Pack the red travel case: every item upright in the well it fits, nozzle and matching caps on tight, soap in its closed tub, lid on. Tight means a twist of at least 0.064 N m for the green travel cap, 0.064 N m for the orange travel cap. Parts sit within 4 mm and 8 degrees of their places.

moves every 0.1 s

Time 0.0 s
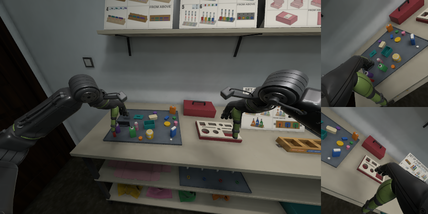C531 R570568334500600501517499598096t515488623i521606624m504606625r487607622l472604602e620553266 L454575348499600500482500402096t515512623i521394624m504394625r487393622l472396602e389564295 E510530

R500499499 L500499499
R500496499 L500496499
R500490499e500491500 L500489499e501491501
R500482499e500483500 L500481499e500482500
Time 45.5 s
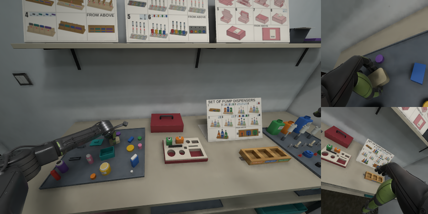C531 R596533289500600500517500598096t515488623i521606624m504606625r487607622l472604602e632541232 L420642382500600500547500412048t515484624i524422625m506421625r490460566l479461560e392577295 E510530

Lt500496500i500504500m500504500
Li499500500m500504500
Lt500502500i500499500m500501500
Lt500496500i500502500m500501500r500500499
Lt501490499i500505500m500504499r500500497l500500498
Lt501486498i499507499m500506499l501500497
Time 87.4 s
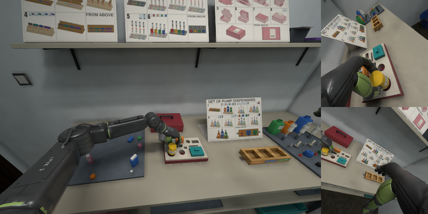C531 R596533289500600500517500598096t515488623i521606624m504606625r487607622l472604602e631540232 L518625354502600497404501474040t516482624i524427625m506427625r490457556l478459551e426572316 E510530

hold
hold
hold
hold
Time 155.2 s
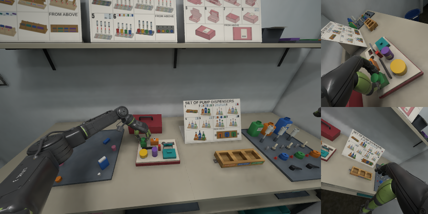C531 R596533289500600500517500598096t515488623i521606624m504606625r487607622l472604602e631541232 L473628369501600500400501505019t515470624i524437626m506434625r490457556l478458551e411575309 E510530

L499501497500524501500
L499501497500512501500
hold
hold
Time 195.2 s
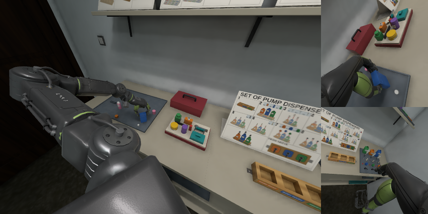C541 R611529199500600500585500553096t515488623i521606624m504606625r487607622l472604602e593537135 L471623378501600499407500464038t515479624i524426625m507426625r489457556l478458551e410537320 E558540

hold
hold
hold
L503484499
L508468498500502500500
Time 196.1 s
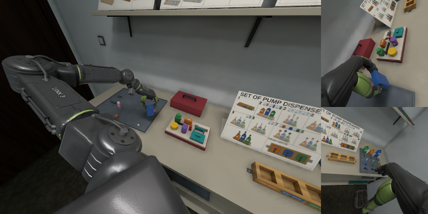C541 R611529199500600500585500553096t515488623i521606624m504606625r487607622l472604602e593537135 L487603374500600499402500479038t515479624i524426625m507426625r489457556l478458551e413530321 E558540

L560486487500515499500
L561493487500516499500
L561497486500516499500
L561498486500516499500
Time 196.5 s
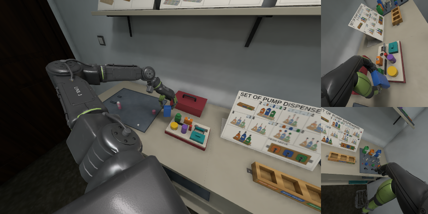C541 R611529199500600500585500553096t515488623i521606624m504606625r487607622l472604602e593537135 L514600368500600499400500503038t515479624i524426625m507426625r489457556l478458551e423537335 E558540

L560499486500516499500
L560499485500515499500
L560499485500515499500
L561500486500515499500
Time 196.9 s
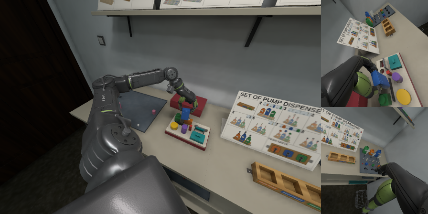C541 R611529199500600500585500553096t515488623i521606624m504606625r487607622l472604602e593537135 L537600363501600498403501523038t515479624i524426625m507426625r489457556l478458551e442558350 E558540

L560504486500515500500
L559508485500516500500e567528510
L552517486500514499500
L543525488501511499500
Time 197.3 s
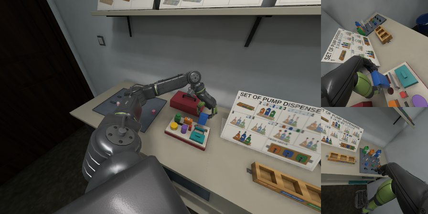C541 R610529199500600500585500553096t515488623i521606624m504606625r487607622l472604602e592537135 L564607357500600498411501546038t515479624i524426625m507426625r489457556l478458551e470572354 E558540

L524529492501507500500
L508526497
L499516500500500499500
hold
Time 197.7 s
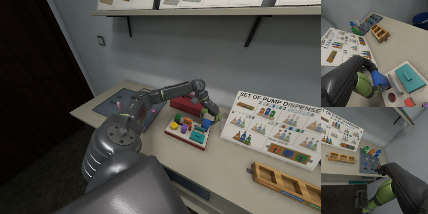C541 R610529199500600500585500553096t515488623i521606624m504606625r487607622l472604602e592537134 L569616355500600498414501550038t515479624i524426625m507426625r489457556l478458551e477577353 E558540

hold
hold
L500499499
hold
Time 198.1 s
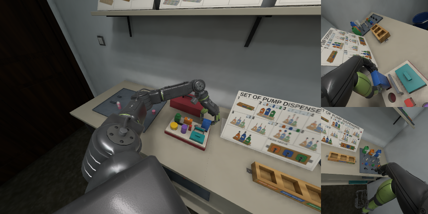C541 R610529199500600500585500553096t515488623i521606624m504606625r487607622l472604602e592537135 L569616355501600498413502550038t515479624i524426625m507426625r489457556l478458551e477577353 E558540

hold
L498499499
hold
hold
hold
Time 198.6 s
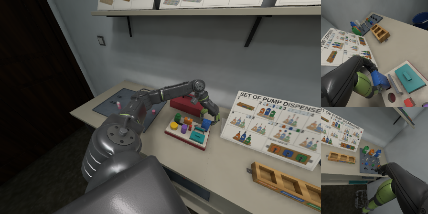C541 R610529199500600500585500553096t515488623i521606624m504606625r487607622l472604602e592537135 L569616355501600498413502550038t515479624i524426625m507426625r489457556l478458551e477578353 E558540

L500501500501500500500
L500503501
L500503500
L500503500
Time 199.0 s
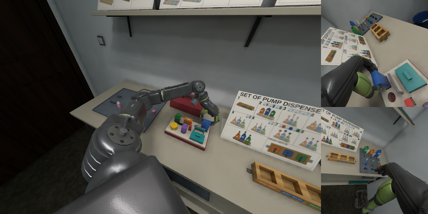C541 R610529199500600500585500553096t515488623i521606624m504606625r487607622l472604602e592537135 L569617356501600499413501550038t515479624i524426625m507426625r489457556l478458551e477578353 E558540

L499503500
L499503499
L499504499
L499504499
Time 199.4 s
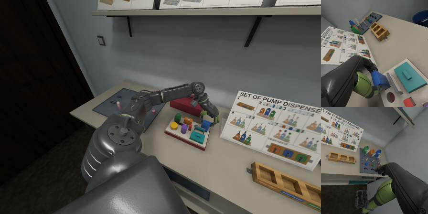C541 R610529199500600500585500553096t515488623i521606624m504606625r487607622l472604602e592537135 L569620356501600499413501550038t515479624i524426625m507426625r489457556l478458551e477579353 E558540

L499502500
hold
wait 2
L499506499
L499512499
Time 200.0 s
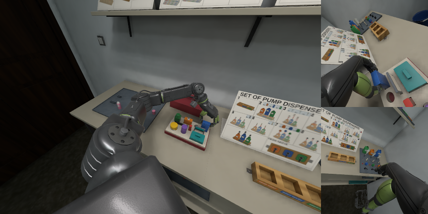C541 R610529199500600500585500553096t515488623i521606624m504606625r487607622l472604602e592537135 L569621356501600499413501550038t515479624i524426625m507426625r489457556l478458551e477579352 E558540

L499512500
L500507500t501481496i499510498m499510497
Lt500494499i500503499m500504499
L499500499t500501500i500499500m500499500
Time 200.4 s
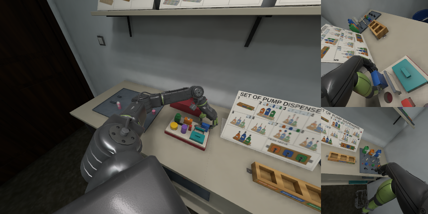C541 R610529199500600500585500553096t515488623i521606624m504606625r487607622l472604602e592537135 L569625356501600499413501550039t515480624i524426625m507426625r489457556l478458551e477581352 E558540

L498499500501499500500t500503500i500497500m500497500
Lt500504500i500495500m500495500
L499499500500500500500t500505500i500495500m500495500r500502504l501502504
Li500498500m500498500r500501503l500501503
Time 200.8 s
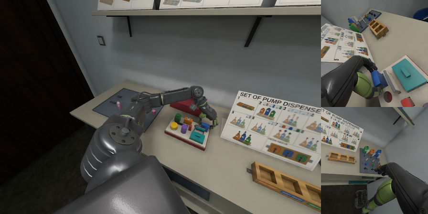C541 R610529199500600500585500553096t515488623i521606624m504606625r487607622l472604602e592537135 L569625356501600500413501549047t515484624i524422625m507422625r489457556l478458551e477581352 E558540

Lt500501500r500502506l501502505
L499499499r500501504l500500503
Lr500500504l500500503
Lr500500502l500500502
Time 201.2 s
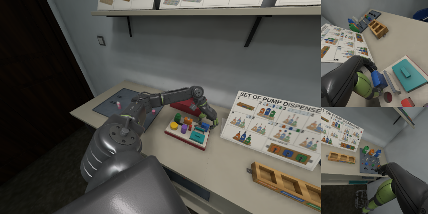C541 R610529199500600500585500553096t515488623i521606624m504606625r487607622l472604602e592537135 L569625356501600499413501550050t514486624i524421625m507420625r490459563l478460557e477581352 E558540

Lr500500502
Lr500500502l501500501
L499498500r500500502l501500501
L499491500
L499484499r500501501l500501501
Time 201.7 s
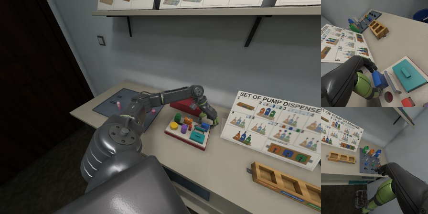C541 R610529199500600500585500553096t515488623i521606624m504606625r487607622l472604602e592537135 L569623356501600499413501550050t514486624i524421625m507420625r490459566l479460559e477581352 E558540

L497479498
L492477497500499500500
L477477492500497500500
L461479486500495500500t501494500i500506500m500506500
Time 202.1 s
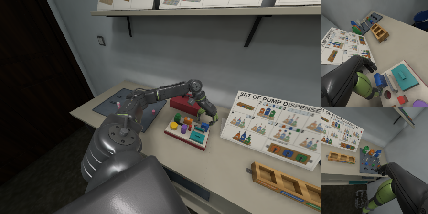C541 R610529199500600500585500553096t515488623i521606624m504606625r487607622l472604602e592537135 L562614353501600500412501547050t515485624i524421625m507421625r490460566l478461559e471577353 E558540

L448485483500494500500t501488500i500512500m500512500
L442490482500494500500t500488500i500512500m500512500
L440495484499493500500t500499500i500501500m500501500
L440498487499493500500t500491498i499504499m499505498r500500498l501500499
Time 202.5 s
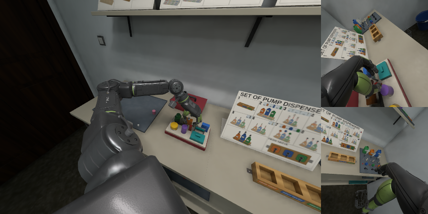C541 R610529199500600500585500553096t515488623i521606624m504606625r487607622l472604602e593537135 L541610347501600500408501539028t515475625i524432625m507432626r490460566l478461559e445563350 E558540

L439499491500493500500t500498499i500502499m500502499r501500500l501500500e445432472
L439499496500492500500t501489498i500507499m500507499r500500499l501500499e455434465
L438499502500492500500t502484495i499509498m500509497r500500497l500500497e462445460
L438499508499492501500t500501500i500499500m500500501r500500501l500500501
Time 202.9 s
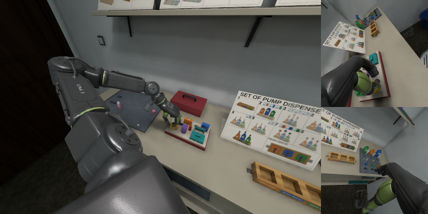C541 R611529199500600500585500553096t515488623i521606624m504606625r487607622l472604602e593537135 L511610346501600500404501526006t517461621i523439624m506440623r490460564l479461557e424535336 E558540

L439499515499492501500t500496499i500502500m500503500r500500499l500499500
L441500519500492501500t499506502i501497501m500498501r500500502l500500502
L442502524500493501500t500496500i500503500m500503499r500499499l500500499
L445505527500493501500t499507502i500497501m500496501r500500502l500500501
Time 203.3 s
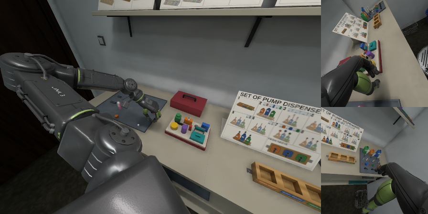C541 R611529199500600500585500553096t515488623i521606624m504606625r487607622l472604602e593537135 L485611355501600500401501515010t516464622i523438624m506439624r490460565l479461558e412528320 E558540

L448512529500493501500r500500501
L452520529500494501500t499507502
L460532526500495501500t500503501
L470541520500496501500
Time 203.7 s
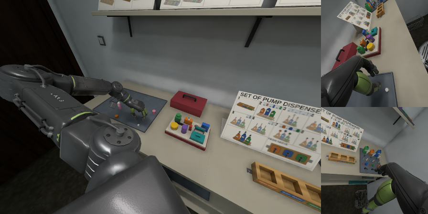C541 R611529199500600500585500553096t515488623i521606624m504606625r487607622l472604602e593537135 L468620366501600500400501506021t515471624i523435625m506435625r490460566l478461559e409535317 E558540

L482541512
L492535506500499501500e502521510
L498520501
hold
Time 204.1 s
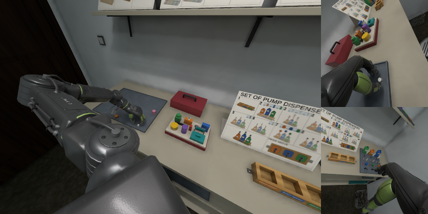C541 R611529199500600500585500553096t515488623i521606624m504606625r487607622l472604602e593537135 L463635369501600499400501504021t515471624i523435625m506435625r490460566l478461559e409543321 E558540

L501499499
hold
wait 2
L501499500
hold
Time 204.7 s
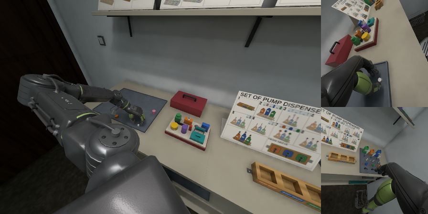C541 R611529199500600500585500553096t515488623i521606624m504606625r487607622l472604602e593537135 L463635369500600500400500504021t515471624i523435625m506435625r490460566l478461559e409543321 E558540

L501499500
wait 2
L500506500
L500512500
L500512500501500500500
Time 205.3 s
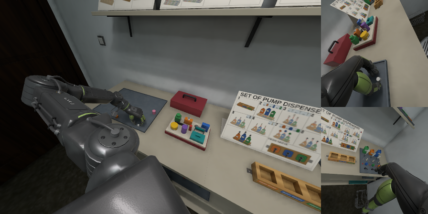C541 R611529199500600500585500553096t515488623i521606624m504606625r487607622l472604602e593537135 L463638369500600500400500504021t515471624i523435625m506435625r490460566l478461559e410545322 E558540

L500509499
L500505499
hold
hold
Lt500494500i500504500m500504500
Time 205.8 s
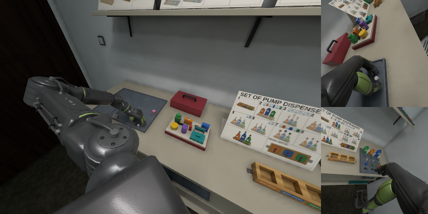C541 R611529199500600500585500553096t515488623i521606624m504606625r487607622l472604602e593537135 L463640369500600500400500504021t515471624i523435625m506435625r490460566l478461559e410546323 E558540

hold
Lt500494500i500504500m500505500
L501500500t500494499i500504500m500505500
Lt500494499i500504500m500505500
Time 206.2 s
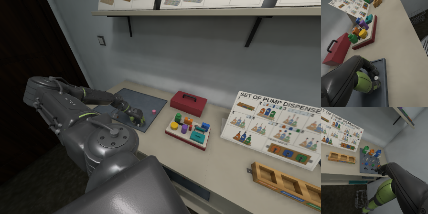C541 R611529199500600500585500553096t515488623i521606624m504606625r487607622l472604602e593537135 L463640369500600500400500504011t515467625i523440625m506441625r490460566l478461559e410546323 E558540

Li500505500m500505500
Lt500501500i500505500m500502500
Lt500497499i500501499
Lt501492497i499502498m500502498r500500498l501500499
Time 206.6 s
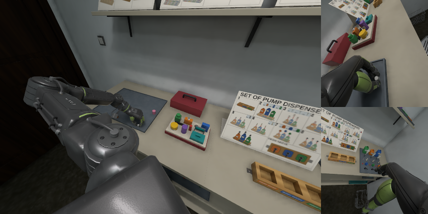C541 R611529199500600500585500553096t515488623i521606624m504606625r487607622l472604602e593537135 L463640369500600500400500504007t515466625i524444626m506444626r490460566l478461559e410546323 E558540

Lt501487496i499503498m499504498r500500497l501500497
Lr500500497
Li499505499m500504498r500500497l501500497
Lm500504498r500500497
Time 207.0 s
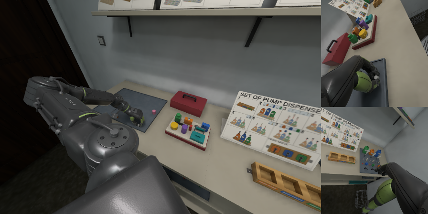C541 R611529199500600500585500553096t515488623i521606624m504606625r487607622l472604602e593537135 L463640369500600500400500504004t515463624i524442625m506444625r490460562l479461556e410546323 E558540

Lr500500497l500500498
Li499505498r500500497l500500498
L501497500500499500500
L503483503500498500500r500499498l500499498
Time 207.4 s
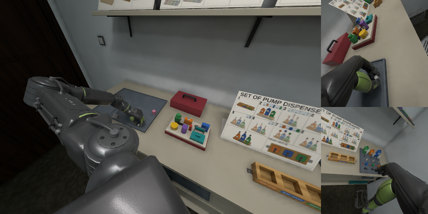C541 R611529199500600500585500553096t515488623i521606624m504606625r487607622l472604602e593537135 L463640369500600500400500504004t515463624i524442625m506444625r491460559l479461554e410546323 E558540

L505468509500497500500
L511459521500493500500
L519458535500488500500t500491497r499499498l500499499
L524465545500485500500
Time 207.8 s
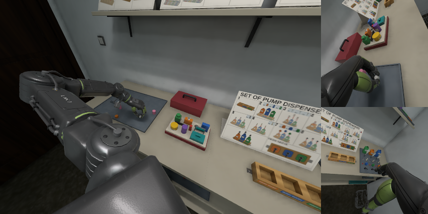C541 R611529199500600500585500553096t515488623i521606624m504606625r487607622l472604602e593537135 L468624379500600501400500493004t515463624i524442625m506444625r490459557l479459552e411541323 E558540

L526472551500483500500
L527478555500481500500i499506498r500498499l500499499
L527482556500479499500
L525485557501477499500
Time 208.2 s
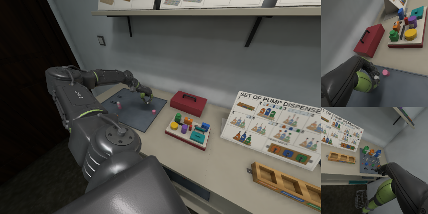C541 R611529199500600500585500553096t515488623i521606624m504606625r487607622l472604602e593537135 L479614402500600499406500465004t515463624i524443625m506444625r490457556l478458551e421543335 E558540

L522488558501475500500
L516491556501473500500
L509493553501470500500
L499495544501468500500
